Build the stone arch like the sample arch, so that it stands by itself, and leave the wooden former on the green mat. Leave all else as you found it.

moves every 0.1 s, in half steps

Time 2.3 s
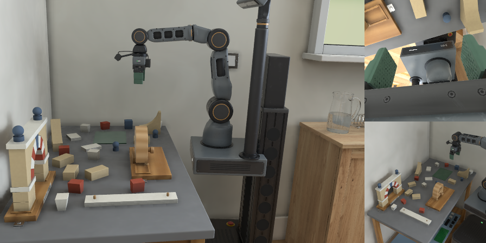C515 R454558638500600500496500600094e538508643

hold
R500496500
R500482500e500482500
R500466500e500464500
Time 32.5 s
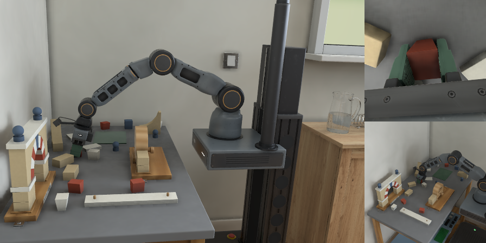C515 R397624579474596495482500598038e480531595

hold
hold
hold
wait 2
R504472501
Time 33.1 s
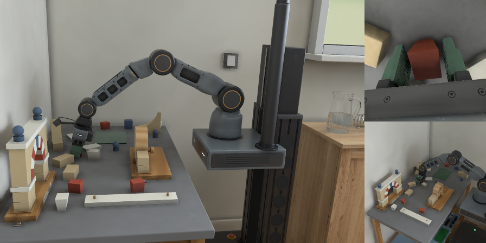C515 R397624579474596495482500598048e480531595

R509444502500500500514
R510422506
R507422517500502500500
R494426543500518503500
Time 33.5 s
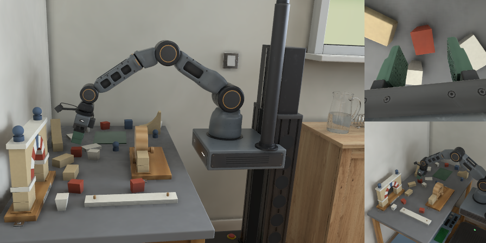C515 R399609582473596496484500599062e485522597

R480436568499534507500
R473454580499546510500
R470468580501552511500
R471476576502556513500
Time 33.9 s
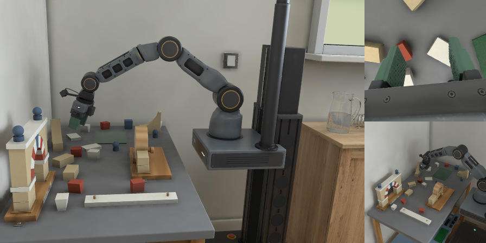C515 R393599598466594506518500598062e487518602

R472482571504556514500
R475488571505556512500
R474492573506556511500
R473496577506556511500
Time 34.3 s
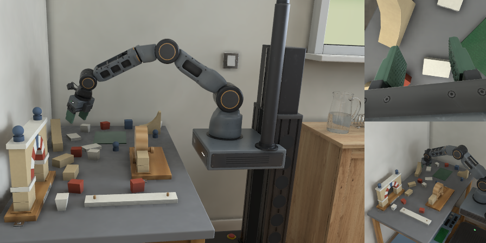C515 R388597613465591524556500583062e485520605

R471502578506556511500
R469518581508554509500
R466536585509548508500
R471556567506530505500
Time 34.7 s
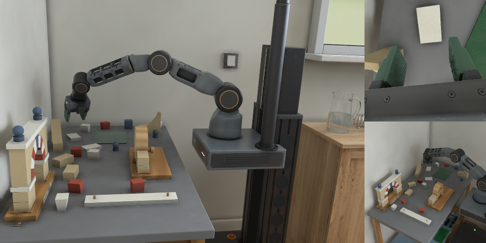C515 R381602630471587540581501558062e478532609

R478568547
R483564528
R487552521
R494530510
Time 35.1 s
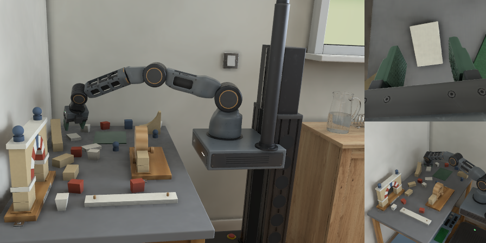C515 R378614636471587541583501556062e473545612

hold
hold
hold
R495516506
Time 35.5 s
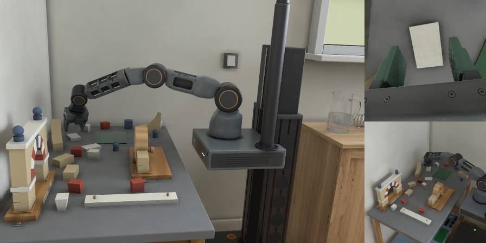C515 R378615636471586541582501557062e473546612

R491530511
R491538513
R492530512
R494524510
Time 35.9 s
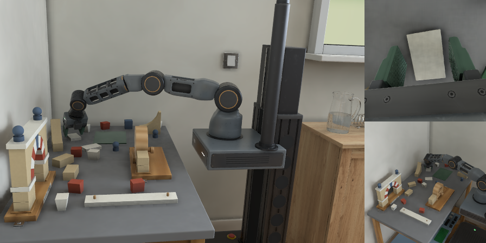C515 R376621639471587541582501557062e472554614

R495518509500500500460
R497510503500500500460
R499504502500500500460
R500502500500500500460
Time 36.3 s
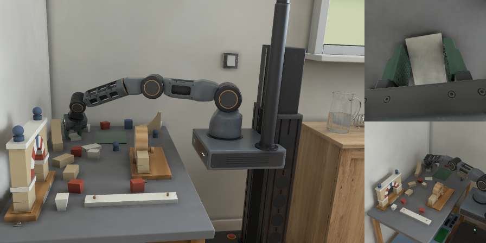C515 R376623640471587541583501556048e471558614

R500502500500500500460
R500502500500500500490
R500502500500500500490
R500502500500500500490
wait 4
R500478500
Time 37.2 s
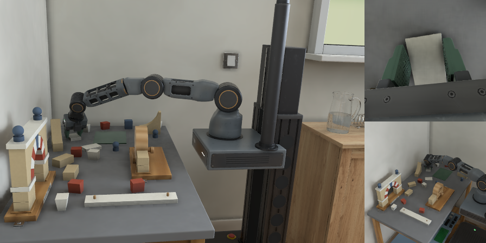C515 R376623640471587541583501556047e471558614

R503452497
R517428480500504500500
R538422459500508500500
R555422440500510500500
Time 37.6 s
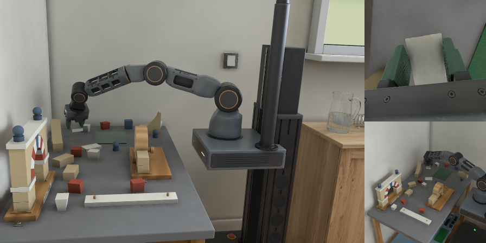C515 R381609634472586542584501554047e474543612

R569428427500512500500
R578438420498514499500
R581444417500516497500
R582448415500518497500
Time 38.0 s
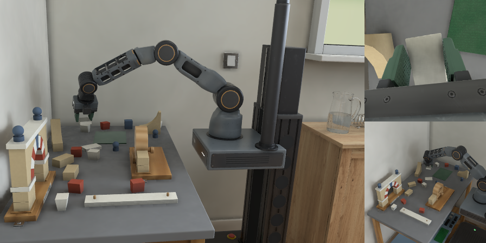C515 R395598620476587544589501546047e484522604

R583452414500518500500
R585456415500518500500
R586458413500518500500
R586462411498518499500
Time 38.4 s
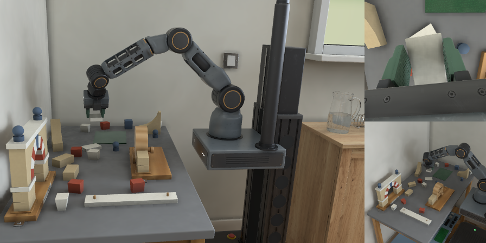C515 R414588600482587547594501534047e495509596

R586466411498516499500
R587468409500516497500
R589472408501516498500
R589476408500514500500
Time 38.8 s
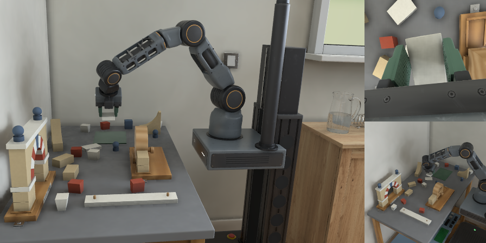C515 R432582581488587549597501523047e506502590

R589480408498512499500
R589484408498508499500
R590492406498506499500
R589502408
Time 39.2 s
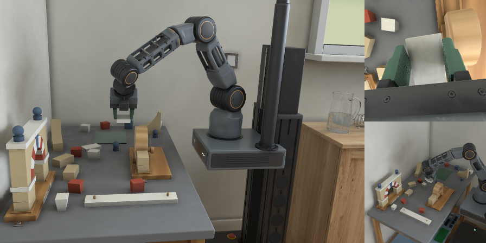C515 R451579562490587548598501518047e515499584

R590514409
R584536416501500498500
R573556428
R551572451
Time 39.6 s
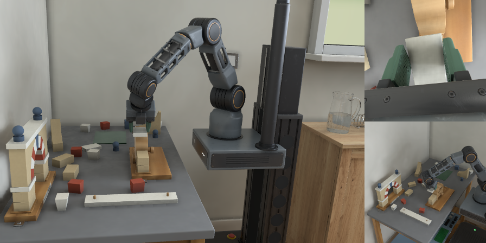C515 R467588546491587549598500519047e519500576

R530576475
R511566496
R500550506
R499526507
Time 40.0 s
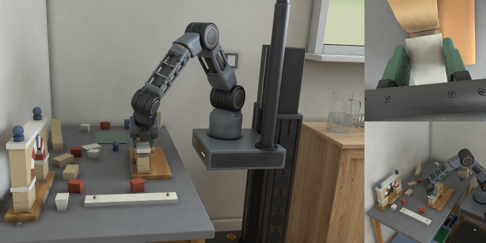C515 R469600545491587549598500518047e517504571

R499508504
hold
hold
R499506502
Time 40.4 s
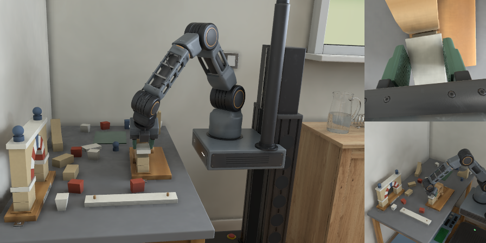C515 R469600546491587549598500518047e516504571

R499514504
R500518506
R499514504
R500508503
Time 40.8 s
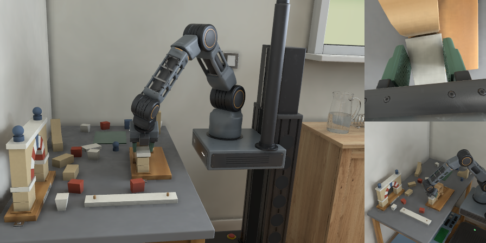C515 R469604546491587549598500518047e515505570

R499504502500500500515
hold
hold
R500500500
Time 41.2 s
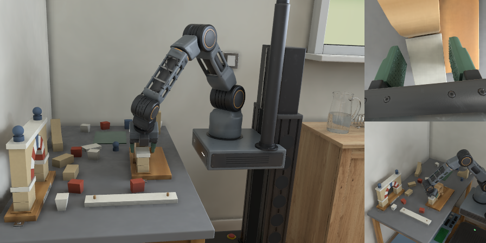C515 R469604547491587549598500518062e515506570

hold
hold
R501472493498502499500
R498444487496504499492
R474430490486508498500
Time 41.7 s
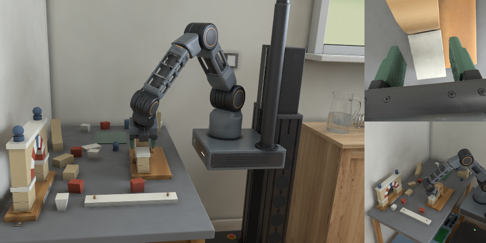C515 R469599545492587548599500517062e517504572

R445436502479512497500
R413454512469518496500
R394474519460524497500
R383496525456526499500
